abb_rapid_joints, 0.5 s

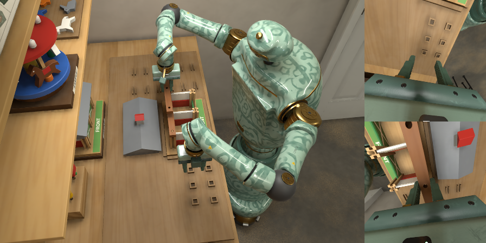R joints 120 47 -91 116 -114 118 -45, 439 -197 184, 1 -1 -100, 96 -28 1, 25. L joints 113 43 -83 99 149 -132 -1, 502 213 207, 1 1 -100, -96 29 0, 50. Torso joints 262. Base. Camera 753 693 1193, -24 -55 -80, -92 40 0
T_ROB_R: MoveAbsJ [119.6,47.4,-91.2,115.6,-113.6,118.2,-44.6], vmax, fine, tool0;
T_ROB_R: g_MoveTo 24.9;
T_ROB_L: MoveAbsJ [113.4,42.7,-82.5,98.9,149.4,-131.8,-0.5], vmax, fine, tool0;
T_ROB_L: g_MoveTo 49.9;
Set_torso [262.3];
Set_base [0.0,0.0,0.0];

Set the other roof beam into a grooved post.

T_ROB_R: MoveAbsJ [117.2,32.1,-82.2,122.4,-109.3,118.0,-20.4], vmax, fine, tool0;
T_ROB_R: g_MoveTo 14.7;
Set_base [0.1,0.0,0.0];
